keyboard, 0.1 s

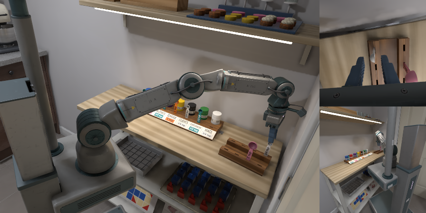R 508 574 769, 11 99 -9, -62 0 -78, 29. Base. Camera 1544, 3 50 86, 100 -6 0

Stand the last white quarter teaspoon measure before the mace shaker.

> f8 s1
